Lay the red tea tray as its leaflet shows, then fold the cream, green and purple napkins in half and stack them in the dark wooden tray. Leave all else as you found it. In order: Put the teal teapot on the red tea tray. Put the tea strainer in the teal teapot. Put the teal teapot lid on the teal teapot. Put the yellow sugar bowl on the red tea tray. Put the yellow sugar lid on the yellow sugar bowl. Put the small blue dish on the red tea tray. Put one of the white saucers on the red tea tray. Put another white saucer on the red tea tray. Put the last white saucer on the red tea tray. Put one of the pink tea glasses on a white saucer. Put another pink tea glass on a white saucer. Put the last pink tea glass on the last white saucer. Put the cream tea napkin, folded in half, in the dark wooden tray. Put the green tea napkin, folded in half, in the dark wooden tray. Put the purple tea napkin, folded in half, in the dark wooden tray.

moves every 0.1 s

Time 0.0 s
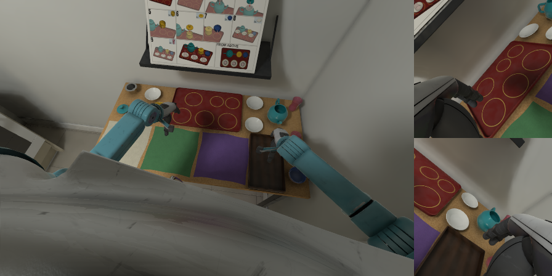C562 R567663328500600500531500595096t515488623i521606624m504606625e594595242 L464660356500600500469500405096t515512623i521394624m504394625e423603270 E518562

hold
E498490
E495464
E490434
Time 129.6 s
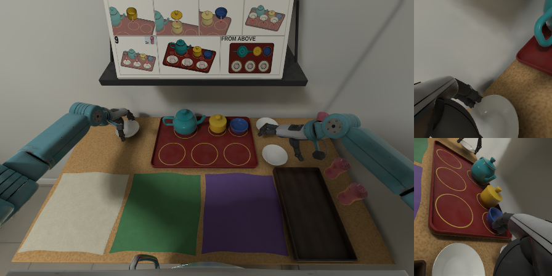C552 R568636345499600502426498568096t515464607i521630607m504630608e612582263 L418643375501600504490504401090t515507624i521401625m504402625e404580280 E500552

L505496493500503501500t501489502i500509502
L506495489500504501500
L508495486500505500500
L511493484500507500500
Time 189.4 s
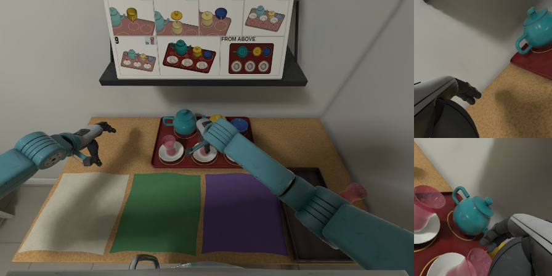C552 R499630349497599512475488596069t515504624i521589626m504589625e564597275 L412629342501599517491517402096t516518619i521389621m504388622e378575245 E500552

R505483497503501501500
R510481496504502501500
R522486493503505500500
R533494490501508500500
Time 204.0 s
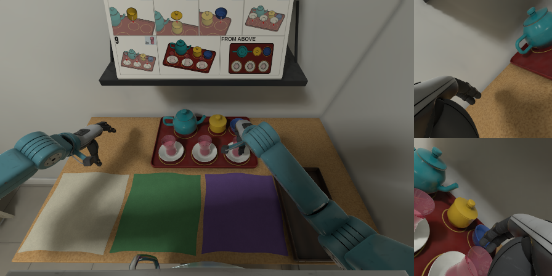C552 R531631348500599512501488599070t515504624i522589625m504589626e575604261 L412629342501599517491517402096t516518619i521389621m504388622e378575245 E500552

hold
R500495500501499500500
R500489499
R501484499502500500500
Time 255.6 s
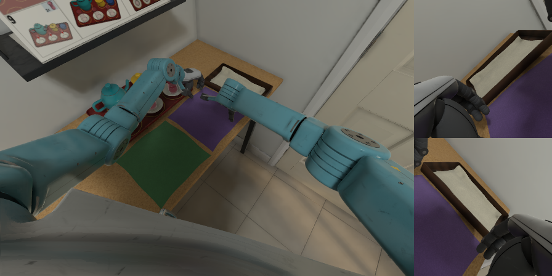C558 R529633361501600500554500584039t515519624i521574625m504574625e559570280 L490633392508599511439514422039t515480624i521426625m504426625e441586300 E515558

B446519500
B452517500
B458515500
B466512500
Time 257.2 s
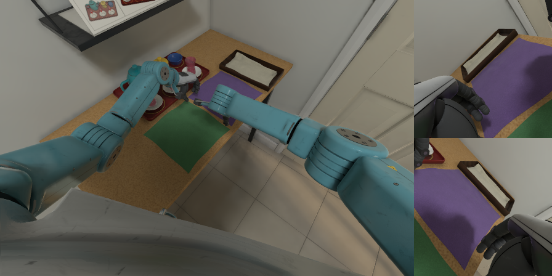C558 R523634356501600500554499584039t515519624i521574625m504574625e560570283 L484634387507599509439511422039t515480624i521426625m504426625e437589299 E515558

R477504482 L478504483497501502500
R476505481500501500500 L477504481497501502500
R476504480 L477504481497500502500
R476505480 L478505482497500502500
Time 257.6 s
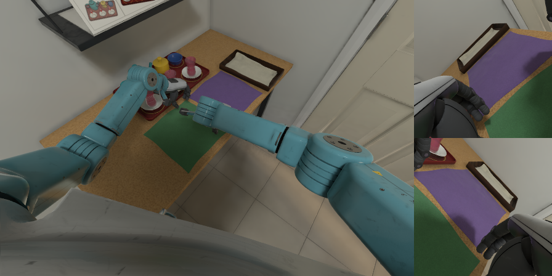C558 R513636347500600500555499584039t515519624i521574625m504574625e555573281 L474636379504600505438507422039t515480624i521426625m504426625e428593293 E515558

R477504482 L479504483
R479505484 L481505485498501501500
R482505486 L483506487498501502500
R486508488 L486509489498501501500
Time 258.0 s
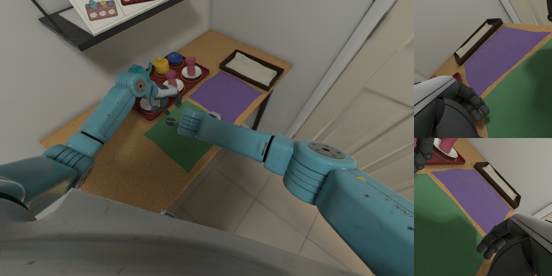C558 R504638340501600501555499584039t515519624i521574625m504574625e550575279 L466638373502600503437503423039t515480624i521426625m504426625e421594288 E515558

R489511490499500501500 L489511492498500501500
R492512493 L493512495
R494512496 L495512496499500501500
R496510498 L496509497
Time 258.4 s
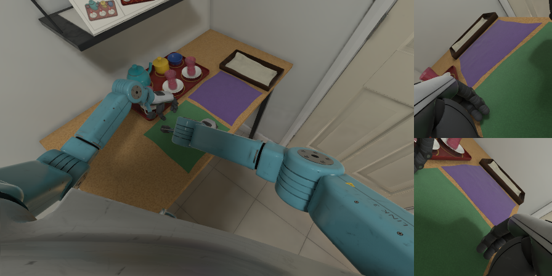C558 R500643337500600500555500584039t515519624i521574625m504574625e546577277 L462643370500600501437501423039t515480624i521426625m504426625e419595286 E515558

R497508498 L497507498
hold
L500502500
R500500500
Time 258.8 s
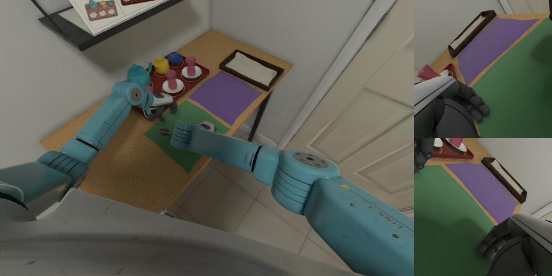C558 R499645337500600500555500584039t515519624i521574625m504574625e545578276 L461645369500600501437501423039t515480624i521426625m504426625e419595285 E515558

hold
hold
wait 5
R500502500 L500501500
R500503500 L500502500
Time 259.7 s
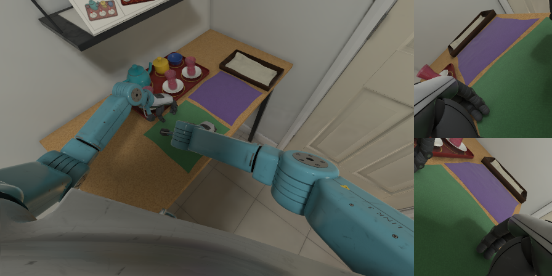C558 R499646337500600500555501584039t515519624i521574625m504574625e545578276 L461646369500600501437500423039t515480624i521426625m504426625e419595285 E515558

R500503500 L501502500
R500502500 L501502500
R500502500 L500502500
R499503500 L500503500
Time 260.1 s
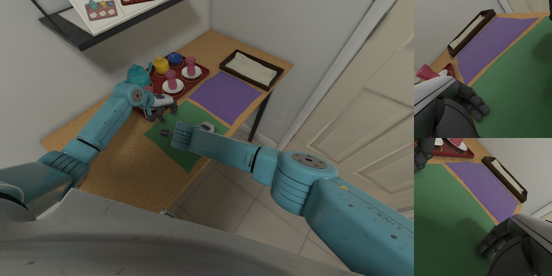C558 R499646337500600500555500584039t515519624i521573625m504574625e544578276 L462646369500600501437501423039t515480624i521426625m504426625e419595285 E515558

L500503500
Ri501501500 L500504500
Rt501500500
hold
Rt501500501m500501501
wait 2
R500503500 Lt501499500
Rt501506500i500496500m500495500 Lt500494500i500505500m500504500
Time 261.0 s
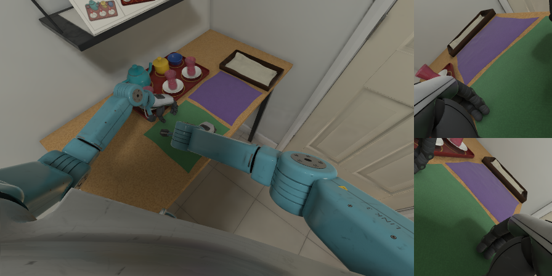C558 R499646337500600500555500584039t514520625i521574625m504574625e544578276 L462646370500600501437500423040t515481624i521426625m504426625e419595286 E515558

R500502500 L499503500
Rt501506500i500496500m500494500 Lm500505500
Rt500506499i500496500m500494499 Lt500494500i500505500m500505500
Rt500506499i500496500m500494499 L500502500t500499499m500505500
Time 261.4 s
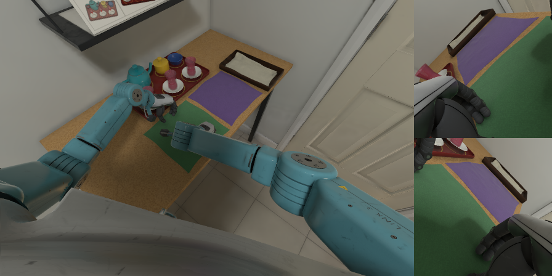C558 R499646337500600500555500584031t515524625i521570625m504571626e544578276 L462646369500600500437500423034t515480625i521431625m504431625e419595286 E515558

Ri500496500m500494500 Li500505500m500505500
Rt501505500i500495500m500495500 Li500505500m500505500
Rm500495500 Li500505500m500505500
Rt500504500i500495500m500495500 Li500505500m500505500
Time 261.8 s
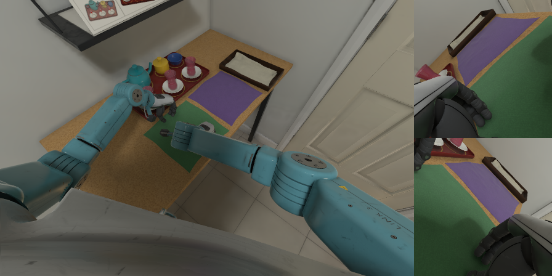C558 R499646337500600500555500584022t515528625i521566625m504564625e544578276 L462646369500600501437501423027t515479624i521436626m504437625e419595285 E515558

Rt500505500i500494500m500495500 L499503499i500506500m500505500
Rt500506500i500495500m500495500 Li500507499m500505500
Rt500506500i500494500m500495500 Li500506499m500505500
R501503500t500507499i500493499m500495500 Lt500500501i500502499m500505500
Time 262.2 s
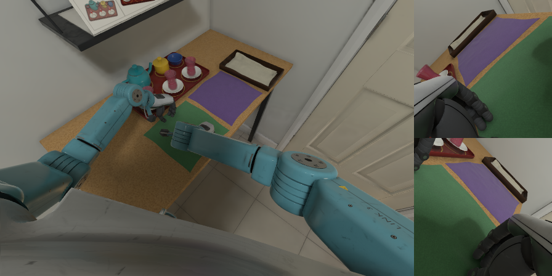C558 R499646337500600500555500584013t515531625i522561626m504558625e544578276 L462646370501600501437501423022t515479624i521439626m504443625e419596285 E515558

Rt500502499i500493499m500495500 Lm500505500
Ri500494500m500495500 Lm500505500
R502502501i500495500m500495500 Lm500505500
Ri500495500m500494500 Lt500501500m500506500
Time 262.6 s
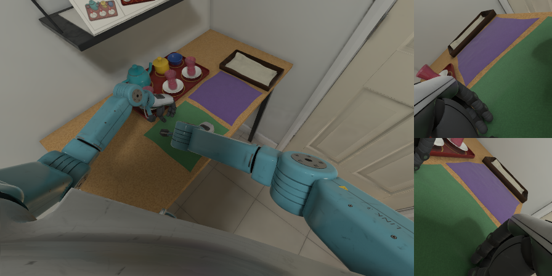C558 R499646337499600500554501584004t515532625i522552626m504551626e544578276 L462646370501600501437501423019t515478625i521440625m504449626e419595285 E515558

Ri500495499m500497500 Lt500492499i500503499m500502499
Rt501507499i499496499m500498499 Lt501486498i500507498m500503498
R500503499t501513497i499494498m501497498 Lt501483496i499509497m500503497
Rt502516496i499492497m501496498 Lt501486497i499507498m500504498
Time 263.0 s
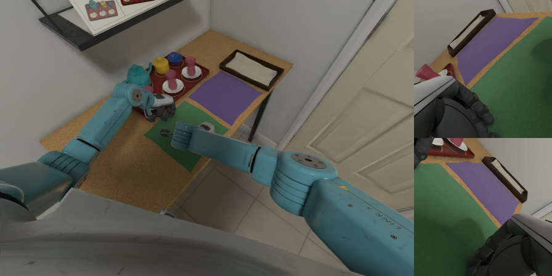C558 R499646337500600500555500584000t515537624i521547625m504548625e544578276 L461647369500600501437501423004t516469623i521447623m504452624e419595285 E515558

R500502500m501495498 Li500505499m500503499
Rt502512496i499492497
Rm500497499 L500501500t500496499i500503499m500503499
R501502500 Lt499505503i500496503m500499502
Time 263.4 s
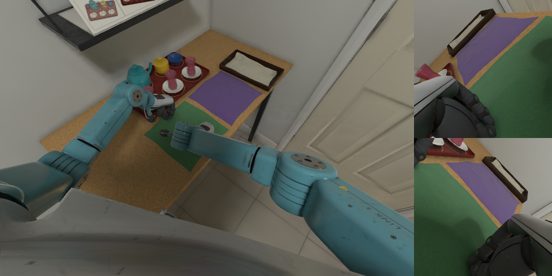C558 R499647337500600500555501584000t514540624i522547625m505545624e544578276 L462647369500600501437501423000t516461622i521450623m504455623e419596285 E515558

L500502500t499501503i500499503
Lt499500502i500500502
R501503501 Lt499497501i501503500
Lt499495500
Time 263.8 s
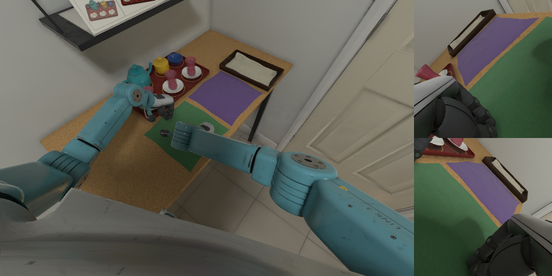C558 R499647337499600500554501584000t515540624i522547625m505545624e544579276 L462646370500600501437501423000t516462625i521450626m504454625e419595286 E515558

hold
Rm500497499 L499503500t500493500
R501502501 Lt500493499i499503499
Rt502512496 L500503501t500493499
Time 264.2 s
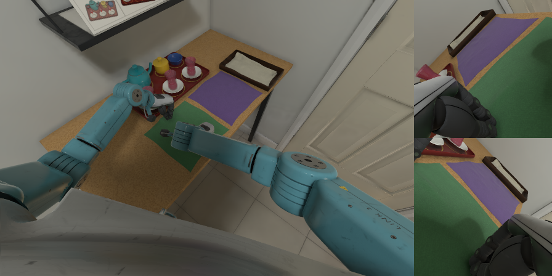C558 R499647337499600500554501584000t515540624i522547625m504544624e544579276 L462646369500600500437500423000t516460626i522450626m504453626e419595285 E515558

Lt500492497i499507498m500503499
L500503501t500487495i498510496m500504498
R501503501 Lt501483493i498512495m500505497
L500502501
Ri498492496
